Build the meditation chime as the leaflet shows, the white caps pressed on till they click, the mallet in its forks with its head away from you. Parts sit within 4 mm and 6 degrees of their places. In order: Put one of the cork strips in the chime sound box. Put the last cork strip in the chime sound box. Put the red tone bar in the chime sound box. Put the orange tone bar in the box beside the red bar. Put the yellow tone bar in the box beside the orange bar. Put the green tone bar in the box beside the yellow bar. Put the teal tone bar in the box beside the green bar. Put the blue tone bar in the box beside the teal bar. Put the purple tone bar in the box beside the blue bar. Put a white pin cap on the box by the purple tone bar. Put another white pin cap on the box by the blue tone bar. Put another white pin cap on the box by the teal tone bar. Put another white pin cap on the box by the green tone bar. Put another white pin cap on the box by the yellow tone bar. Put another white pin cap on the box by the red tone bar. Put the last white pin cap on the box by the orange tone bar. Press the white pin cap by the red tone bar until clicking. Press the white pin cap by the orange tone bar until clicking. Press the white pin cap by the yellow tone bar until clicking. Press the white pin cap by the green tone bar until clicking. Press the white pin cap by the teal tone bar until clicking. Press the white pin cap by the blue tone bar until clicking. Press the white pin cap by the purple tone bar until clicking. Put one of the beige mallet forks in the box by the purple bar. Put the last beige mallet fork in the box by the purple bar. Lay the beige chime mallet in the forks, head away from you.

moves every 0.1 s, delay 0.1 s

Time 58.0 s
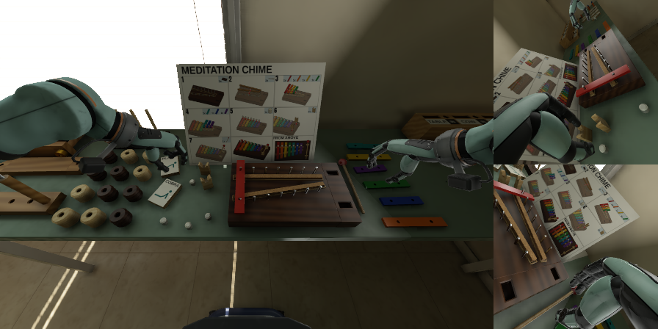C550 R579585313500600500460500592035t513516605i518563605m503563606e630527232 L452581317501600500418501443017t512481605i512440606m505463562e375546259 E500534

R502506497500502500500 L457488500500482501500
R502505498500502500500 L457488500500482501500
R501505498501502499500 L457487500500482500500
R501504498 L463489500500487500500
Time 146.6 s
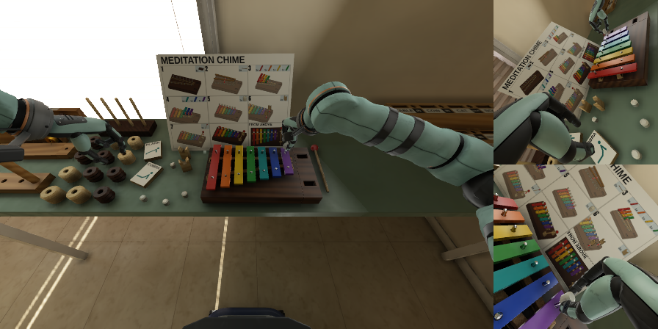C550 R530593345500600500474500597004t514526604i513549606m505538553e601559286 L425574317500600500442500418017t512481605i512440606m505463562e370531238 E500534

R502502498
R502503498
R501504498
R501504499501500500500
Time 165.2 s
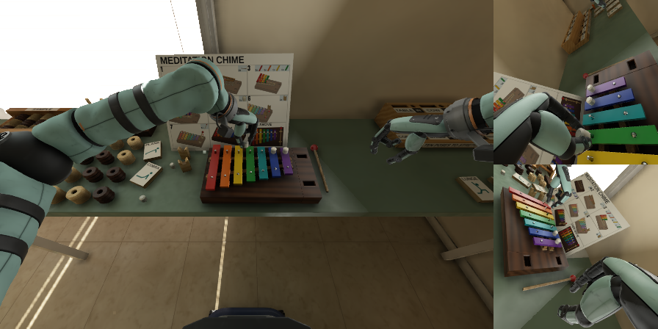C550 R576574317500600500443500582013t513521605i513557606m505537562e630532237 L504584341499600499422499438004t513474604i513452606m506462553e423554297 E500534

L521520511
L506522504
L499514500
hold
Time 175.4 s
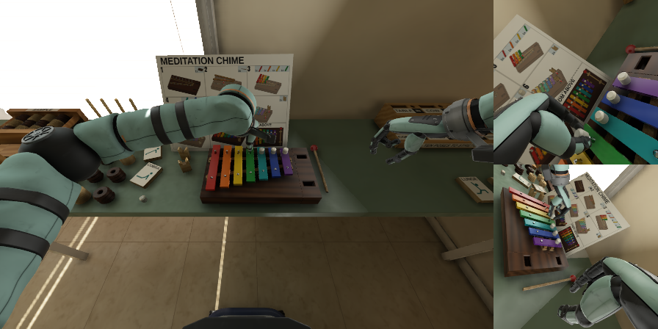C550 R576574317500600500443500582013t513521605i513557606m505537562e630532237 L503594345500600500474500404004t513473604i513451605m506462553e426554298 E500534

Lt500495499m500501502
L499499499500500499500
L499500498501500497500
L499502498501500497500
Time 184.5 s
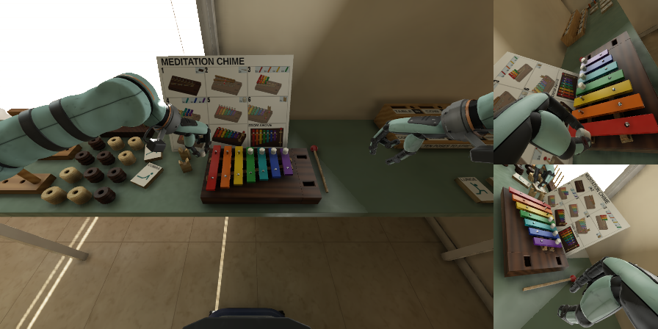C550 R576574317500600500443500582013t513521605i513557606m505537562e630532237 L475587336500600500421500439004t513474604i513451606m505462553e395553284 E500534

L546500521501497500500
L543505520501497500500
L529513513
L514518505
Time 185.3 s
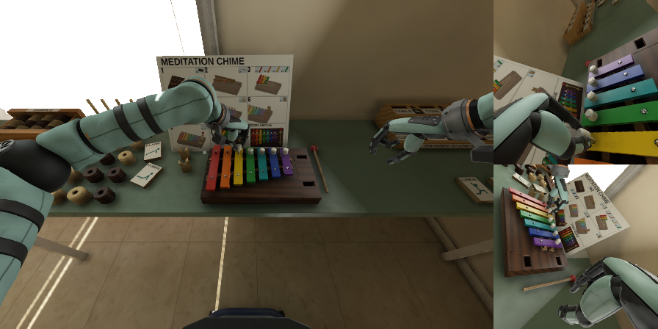C550 R576574317500600500443500582013t513521605i513557606m505537562e630532237 L494593345500600500423500436004t513474604i513451606m505462553e413557294 E500534

L499499499500500499500
L498501499501499498500
L498502499502499497500
L498502498t502489497
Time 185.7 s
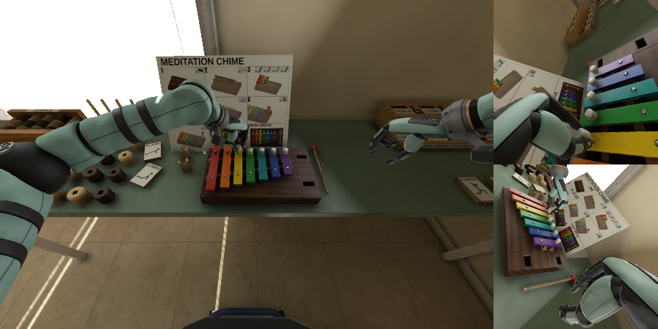C550 R576574317500600500443500582013t513521605i513557606m505537562e630532237 L494594345502600502424503436004t513474604i513451606m505462553e411559293 E500534

L499503498
L500504499
L500504499
L499504499
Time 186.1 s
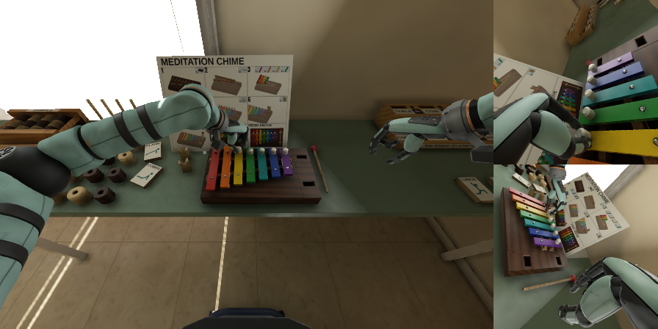C550 R576574317500600500443500582013t513521605i513557606m505537562e630532237 L494597345503600502423503436004t513474604i513452606m505462553e411560293 E500534

L499503499
L499501499
hold
hold
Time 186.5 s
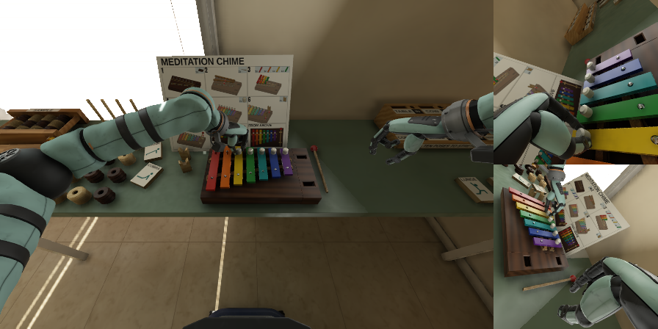C550 R576574317500600500443500582013t513521605i513557606m505537562e630532237 L494598345503600502423503436004t513474604i513452606m505462553e411561293 E500534

Lt501494499i501506498
L499499499500499500500t500499500i500500501
Lt500501500i500499500
L499500499500500500500t500502500i500499500
L499499499500501500500t500502500i500498499
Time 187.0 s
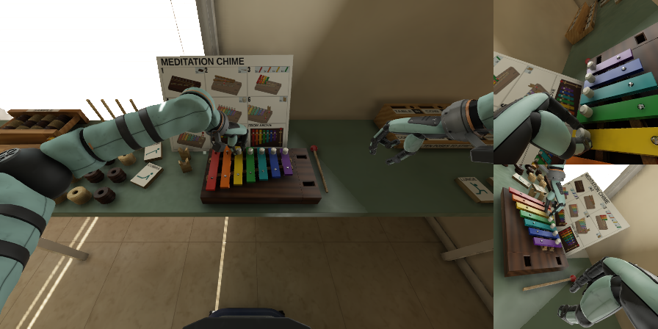C550 R576574317500600500443500582013t513521605i513557606m505537562e630532237 L494598345502600502424503435007t513476605i513451607m505462553e411561293 E500534

Lt500503500i499494500
L499495499t500508500i499487498m500501504
L499491498i499484496m500502506
L499486498t500504499i500490497m500500504
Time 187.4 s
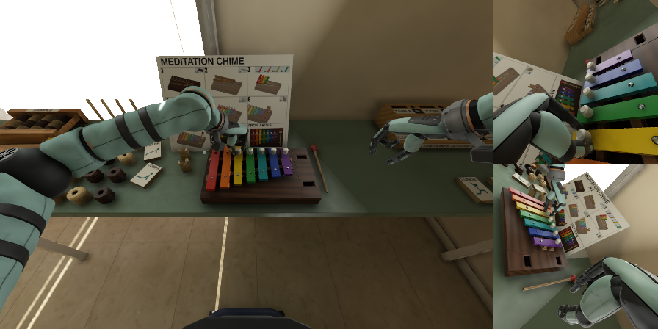C550 R576574317500600500443500582013t513521605i513557606m505537562e630532237 L494596345502600502423503436016t513482605i512442606m505463556e411560293 E500534

L499482498t500499499i500497499m500502504
L496476497t500498500i500502501m500500504
L491473493m500500504
L478480483m500500502
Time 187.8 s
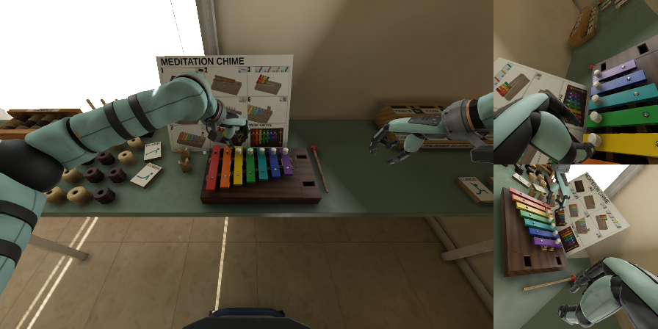C550 R576574317500600500443500582013t513521605i513557606m505537562e630532237 L492587344502600502424503436017t513482604i512439605m505464561e409554292 E500534

L466488473m500500502
L459496469499500501500i500501500
L458501468
L459503468
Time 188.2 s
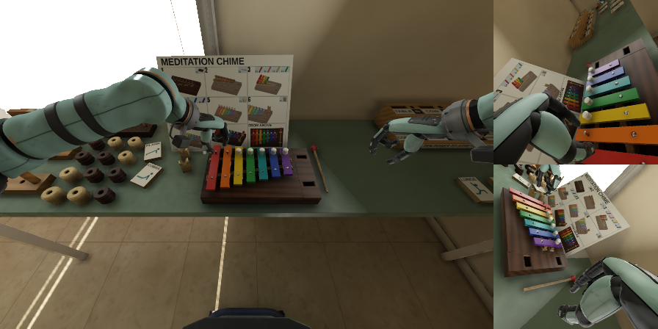C550 R576574317500600500443500582013t513521605i513557606m505537562e630532237 L476585331502600502424503436017t513481605i512440605m505464562e393551282 E500534

L459504468
L459504468
L459504468498500501500
L459504469
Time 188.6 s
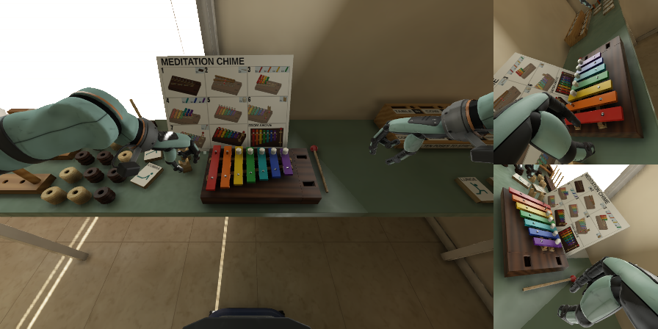C550 R576574317500600500443500582013t513521605i513557606m505537562e630532237 L458587318501600502424502435017t513481605i513440605m505464562e377547264 E500534

L459503469
L460503469
L462503470499500501500
L469502476
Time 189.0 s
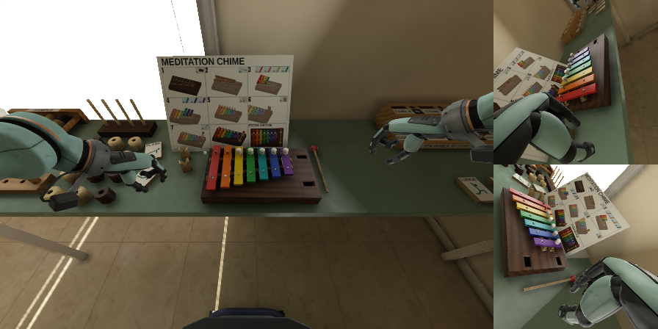C550 R576574317500600500443500582013t513521605i513557606m505537562e631533238 L441589305501600501424501435017t513481605i513440605m505464562e369535241 E500534

L477502482
L487501490
hold
hold
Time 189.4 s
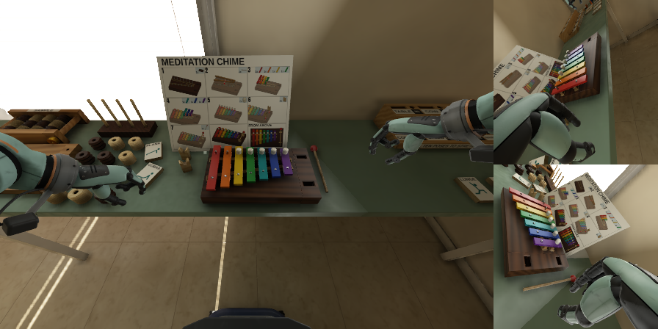C550 R576574318500600500443500582013t513521605i513557606m505537562e631533238 L435589300500600500424500435017t513481605i513440605m505464562e370528232 E500534

hold
hold
B503505500
B508515500
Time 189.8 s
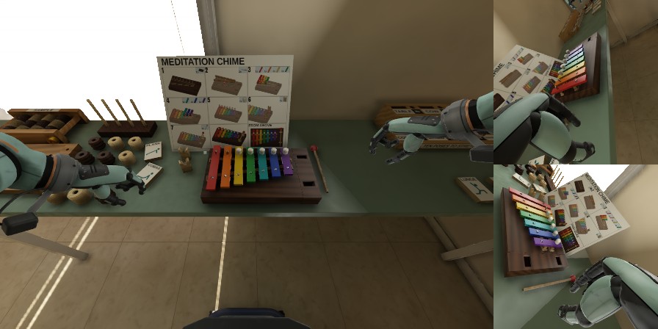C550 R576574318500600500443499582013t513521605i513557606m505537562e630533238 L434589300500600501424500435017t513481605i513440605m505464562e369528233 E500534

B515526500
B520535501
B524543501
B527549501
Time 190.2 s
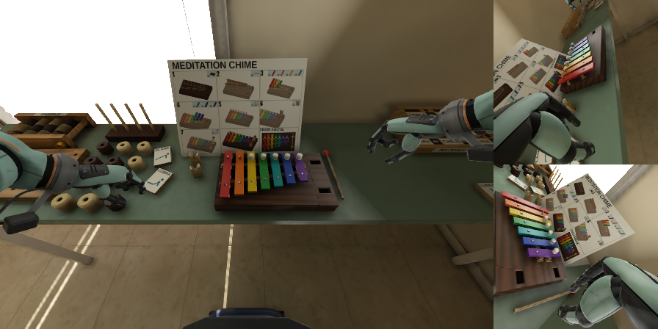C550 R575574318500600500443500582013t513521605i513557606m505537562e630533239 L434590301500600500424500435017t513481605i513440605m505464562e369528232 E500534

B530552500
B531554500
B531554501
B529551501
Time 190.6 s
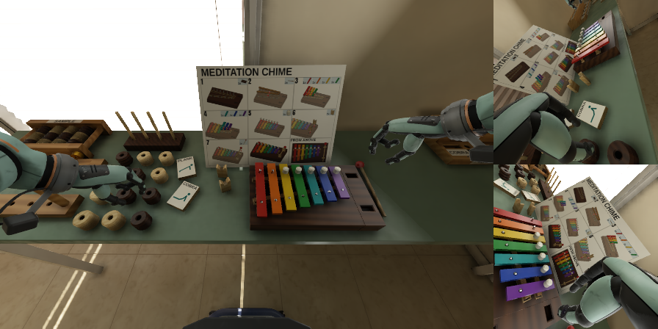C550 R576574318500600500443500582013t513521605i513557606m505537562e631533238 L435589300500600500424500435017t513481605i513440605m505464562e370528232 E500534

B526546501
B522540501
B518532501
B513522500
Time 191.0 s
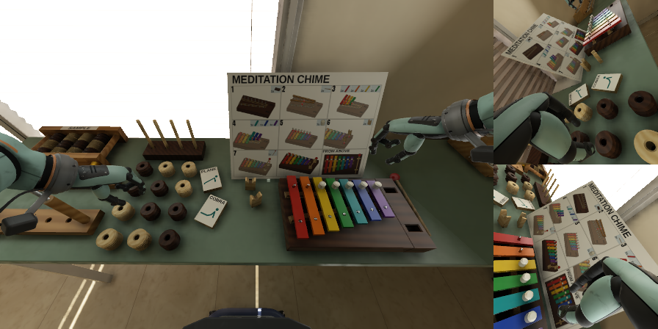C550 R576574317500600500443500582013t513521605i513557606m505537562e632532237 L435590300500600500424500435017t513481605i513440605m505464562e371527231 E500534

B507511500
hold
hold
hold
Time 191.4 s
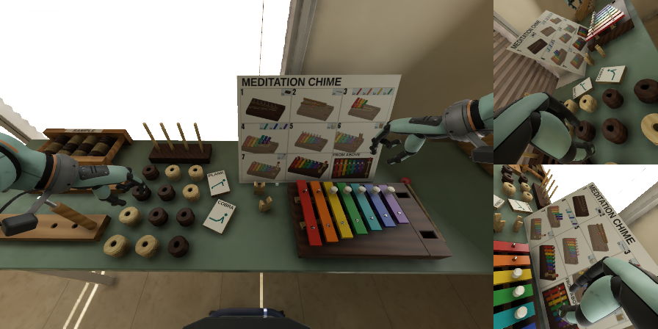C550 R576574317500600500443500582013t513521605i513557606m505537562e630532237 L435589300500600500424500436017t513481605i513440605m505464562e370528232 E500534

hold
hold
hold
hold
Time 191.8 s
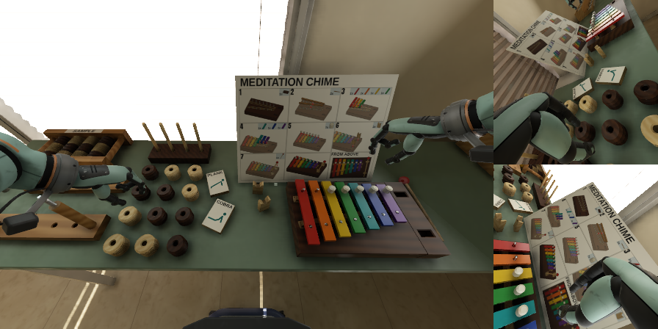C550 R576574318500600500443500582013t513521605i513557606m505537562e631533238 L435590300500600500424500435017t513481605i513440605m505464562e370528232 E500534

hold
L491488500
L480480503
L465485506
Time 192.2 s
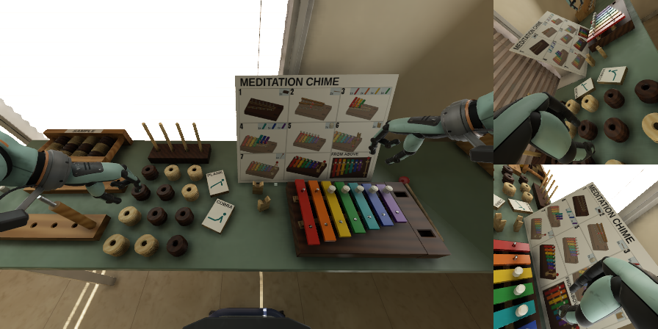C550 R576574318500600500443500582013t513521605i513557606m505537562e630533238 L431585301500600500424500435017t513481605i513440605m505464562e371524229 E500534

L452494509
L446499510
L446501509
L446502509
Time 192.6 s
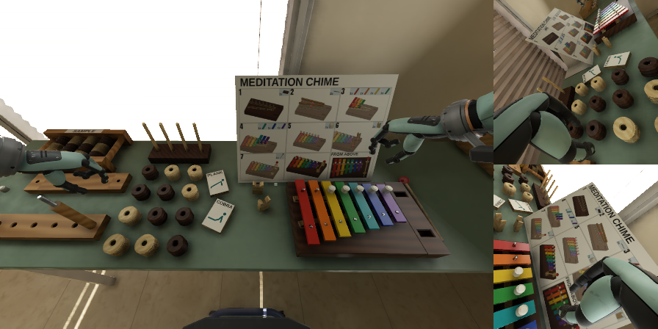C550 R576574318500600500443500582013t513521605i513557606m505537562e631533238 L408584306501600500424501435017t513481605i513440605m505464562e372521224 E500534

L447502509500499501500
L449502509500496501500
L451502508500492501500
L456502506500487501500
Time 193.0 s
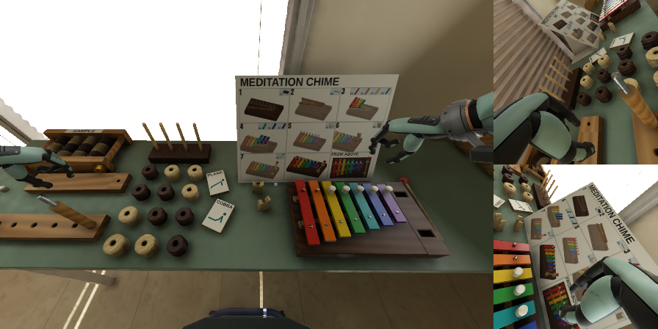C550 R576574318500600500443500582013t513521605i513557606m505537562e631533238 L385586310501600500428501431017t513481605i513440605m505464562e371523225 E500534

L461501505500483501500
L464501503500481501500
L464501502500480501500
L464501500500480501500
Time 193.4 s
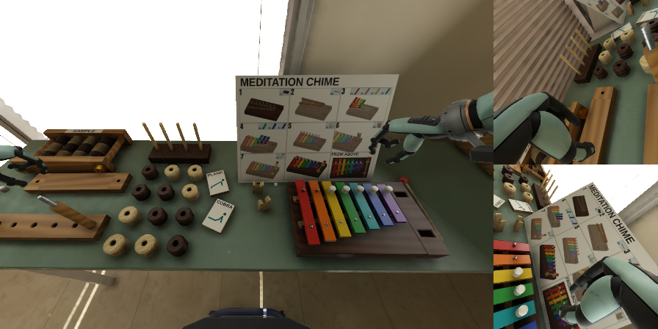C550 R576574318500600500443500582013t513521605i513557606m505537562e631533238 L368587312501600500450501414017t513481605i513440605m505464562e371523225 E500534

L464501498500481501500
L463501497500481501500
L464501496500481500500
L464500494500481500500
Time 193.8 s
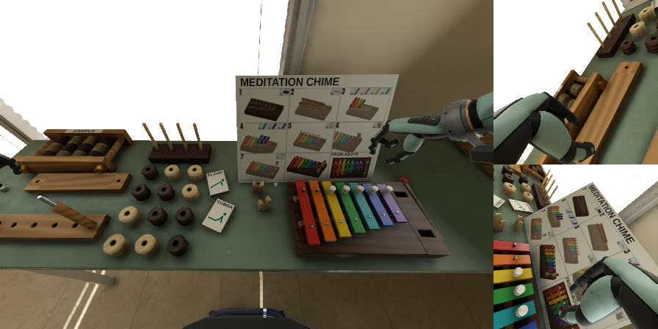C550 R576574318500600500443500582013t513521605i513557606m505537562e631533238 L352588311501600500477500403017t513481605i513440605m505464562e371523225 E500534

L464500493500482501500
L464501492500482501500
L465501493500481501500
L465500493500481501500
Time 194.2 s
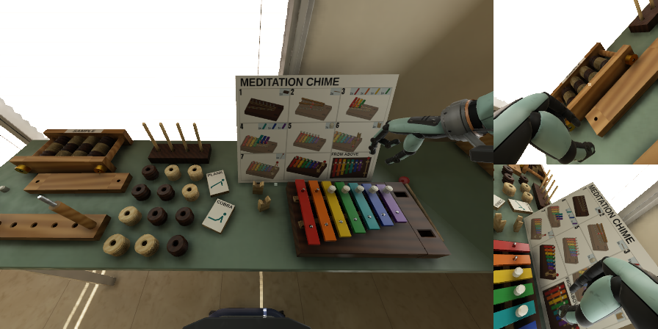C550 R576574318500600500443500582013t513521605i513557606m505537562e631533238 L335589309500600500506500400017t513481605i513440605m505464562e371524226 E500534

L464500493500481501500
L464501493500481500500
L465501493500481500500
L465501493500481501500
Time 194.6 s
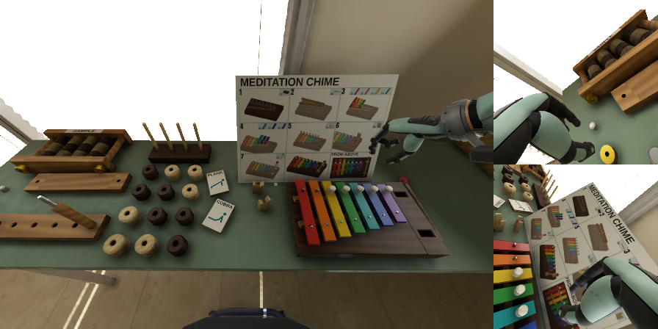C550 R576574318500600500443500582013t513521605i513557606m505537562e631533238 L319589306501600500534500406017t513481605i513440605m505464562e370527228 E500534

L465502493500481501500
L465505493500481501500
L466510493500482501500
L472521494500483501500
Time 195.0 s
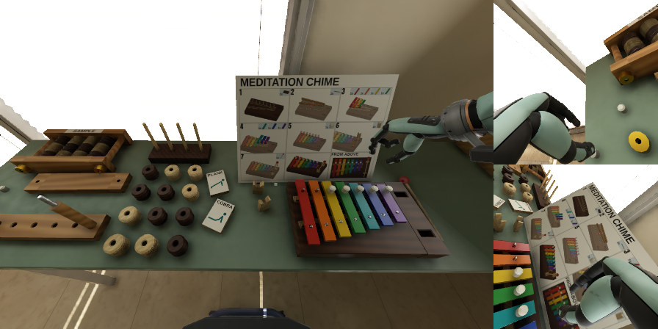C550 R576574318500600500443500582013t513521605i513557606m505537562e631533238 L303592303501600500559500419017t513481605i513440605m505464562e368535234 E500534

L479530496500485501500
L489531498499492501500
L498527499
L501515499500499501500
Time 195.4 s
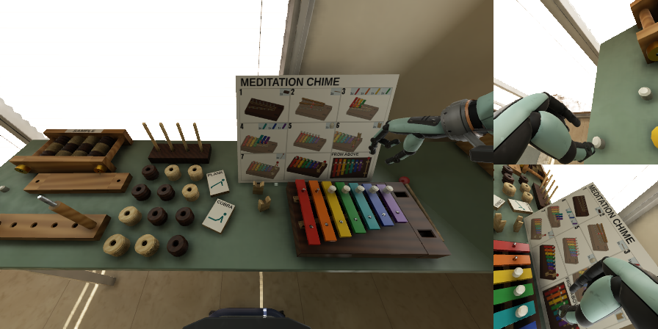C550 R576574317500600500443500582013t513521605i513557606m505537562e631533238 L297606302500600500570499428017t513481605i513440605m505464562e367545239 E500534

hold
L502499499
hold
L501500499
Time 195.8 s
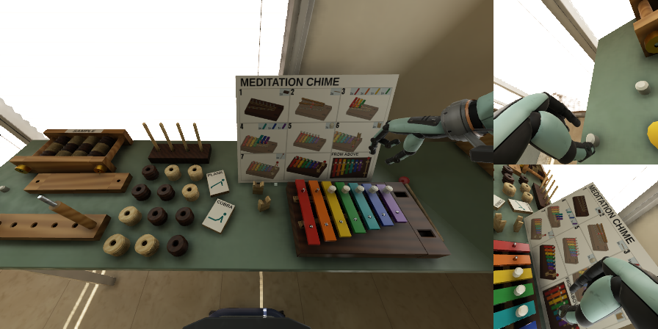C550 R576574318500600500443500582013t513521605i513557606m505537562e631533238 L297607302500600500570500429017t513481605i513440605m505464562e367546239 E500534

L501506498
L501512498500501500500
L501513498
L501509498
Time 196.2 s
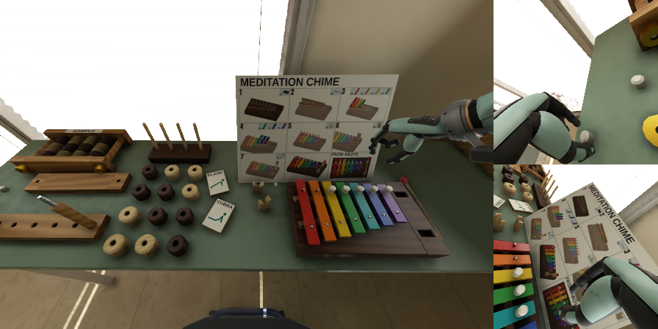C550 R576574318500600500443500582013t513521605i513557606m505537562e631533238 L297612302500600500570500428017t513481605i513440605m505464562e367548239 E500534

L501503499
L501499499
L501498499
hold
Lt500497500i500503500
Lt500495500i500505500
Lt500495500
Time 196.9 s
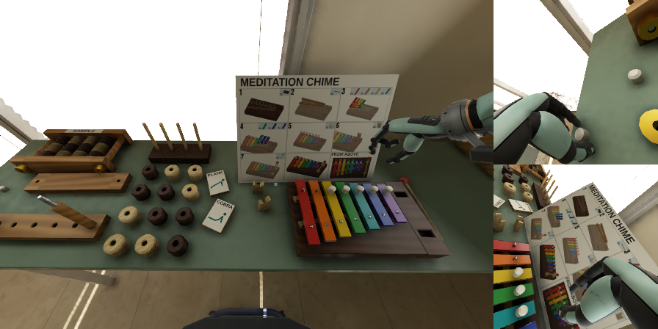C550 R576574318500600500443500582013t513521605i513557606m505537562e631533238 L297614302500600500570500428015t513480605i513441605m505464562e367549240 E500534

Lt500495500i500505500
Lt499496500i500505500
Lt500495500i501505500
Lt500495500i501505500
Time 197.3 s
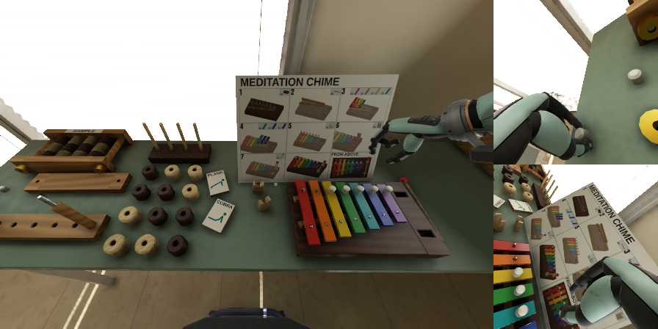C550 R576574318500600500443500582013t513521605i513557606m505537562e631533238 L297614302500600500570500428006t513474605i513447605m505464563e367549240 E500534

Lt500497500
Lt500496499i500504499m500500499
Lt501492497i501508497m500500498
Lt501490496i501510496m500500497
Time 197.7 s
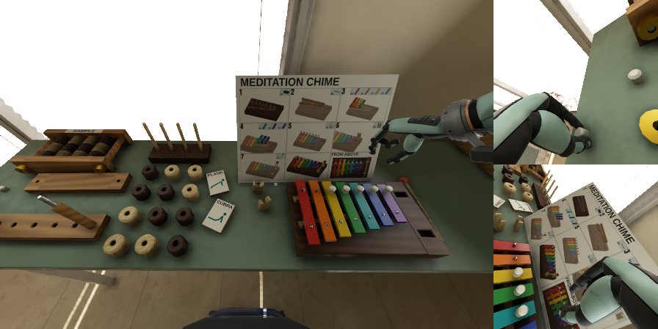C550 R576574318500600500443500582013t513521605i513557606m505537562e631533238 L297614302500600500570500428004t513473605i513449606m505464562e367549240 E500534

Lm500500497
Lt501489497i502511497m500500497
Li502510497m500500497
hold
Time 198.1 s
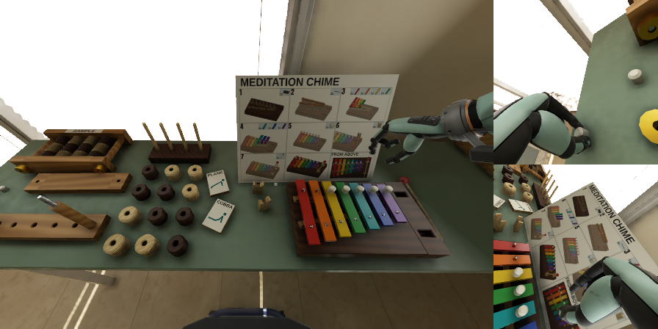C550 R576574318500600500443500582013t513521605i513557606m505537562e631533238 L297614302500600500570500428003t513472604i513449605m505464558e367549240 E500534

Lm500500497
hold
hold
Lm500500498
L502497499
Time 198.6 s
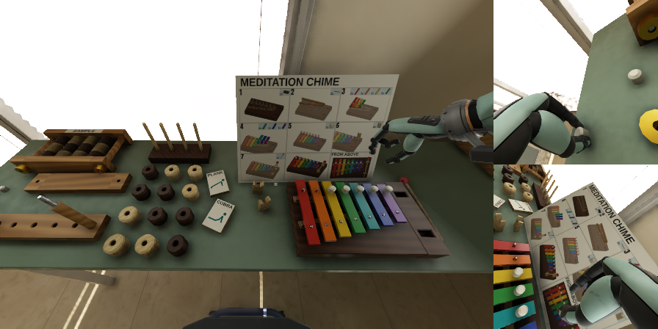C550 R576574318500600500443500582013t513521605i513557606m505537562e631533238 L297614302500600500570500428003t513472604i514449605m505464555e367549240 E500534

hold
L501498499m500499499
hold
L501490499
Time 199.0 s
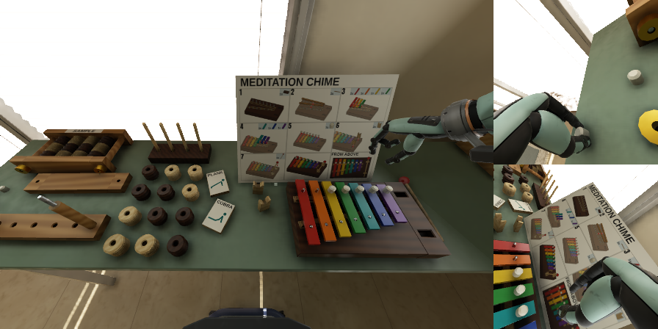C550 R576574318500600500443500582013t513521605i513557606m505537562e631533238 L298614302500600500570500428003t513472604i514449605m505463554e367549239 E500534

L501474499
L505461499
L512453500501501500500
L524456502501503500500
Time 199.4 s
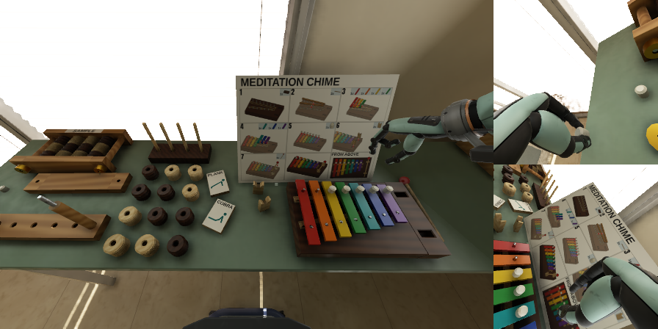C550 R576574317500600500443500582013t513521605i513557606m505537562e631533238 L300599302499600500569501428003t513472604i514449605m505463553e368539235 E500534

L539468504500505499500
L548480505500507499500
L552490506500507499500e507476483
L554496507500507499500
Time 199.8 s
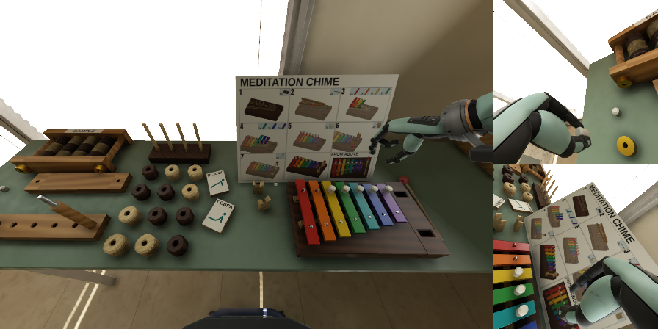C550 R576574318500600500443500582013t513521605i513557606m505537562e631533238 L319590305499600500563500422003t513472604i514449605m505463553e371524226 E500534

L554497507500507499500
L554497507500507499500
L555497507500507499500
L555497507500508499500
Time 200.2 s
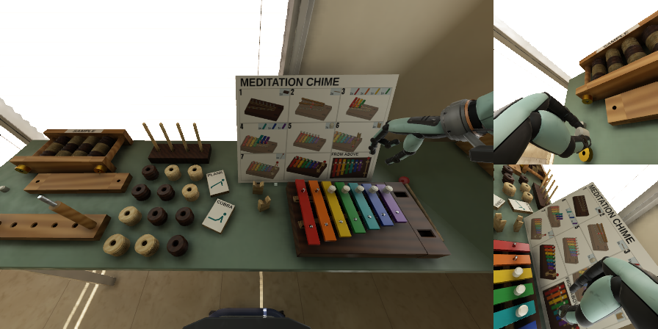C550 R576574318500600500443500582013t513521605i513557606m505537562e631533238 L343589308499600500554501416003t513472604i514449605m505463553e374517222 E500534

L554497507500508499500
L554498507500507499500
L555498507500507499500
L554498507500507499500
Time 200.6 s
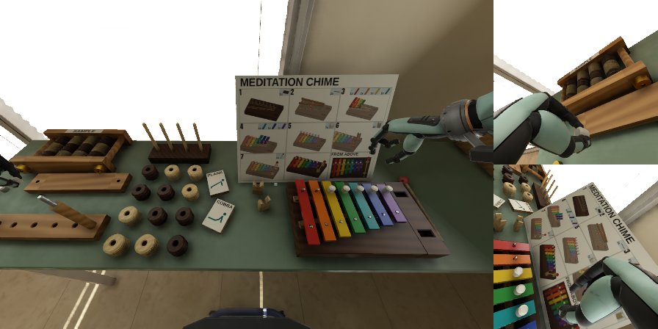C550 R576574318500600500443500582013t513521605i513557606m505537562e631533238 L367588312499600500545500411003t513472604i514449605m505463553e376514222 E500534

L554498506500507499500
L554498506500507499500
L553497507500507499500
L553497507500508499500
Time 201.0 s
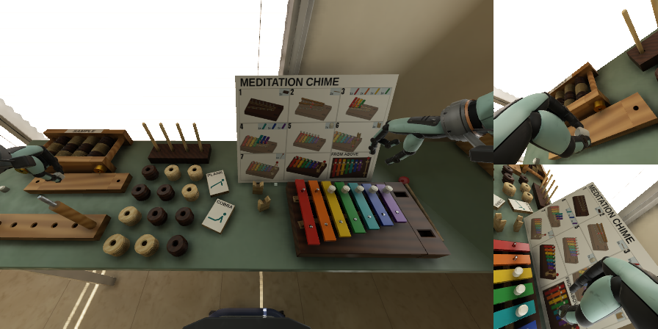C550 R576574318500600500443500582013t513521605i513557606m505537562e631533238 L390588315499600500535500406003t513472604i514449605m505463553e373519227 E500534

L553497506500508499500
L553497505500507499500
L553497504500507499500e493546537
L553497502500507500500e500543542
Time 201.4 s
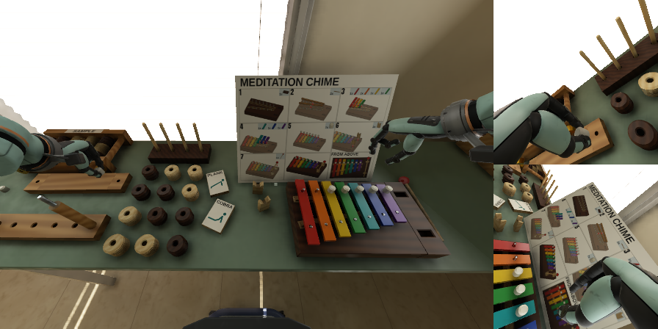C550 R576574318500600500443500582013t513521605i513557606m505537562e631533238 L414587318500600500524500403003t513472604i514449605m505463553e369537240 E500534

L554497499500507500500e509537546
L553497498500507500500e515531547
L553497497501507500500
L553498496500507500500
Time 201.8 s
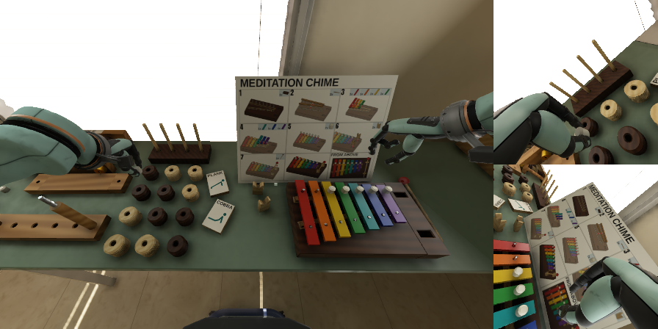C550 R576574317500600500443500582013t513521605i513557606m505537562e631533238 L438586317500600500514500401003t513472604i514449605m505463553e375550260 E500534

L553496495500507500500t502490497m500500499
L553497495500507500500
L553497495500507499500
L553497495500507499500
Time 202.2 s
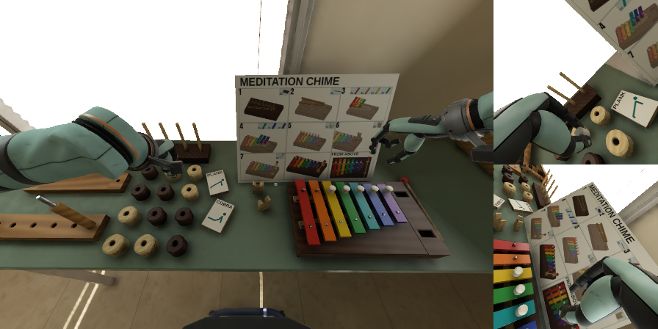C550 R576574317500600500443500582013t513521605i513557606m505537562e630532237 L462585315500600500503500400003t514472605i514449605m505463553e390553279 E500534

L553497495500507499500e544503533
L552496495500507499500e546503529
L552496495500507499500e547501525
L552497495500507499500e548502521
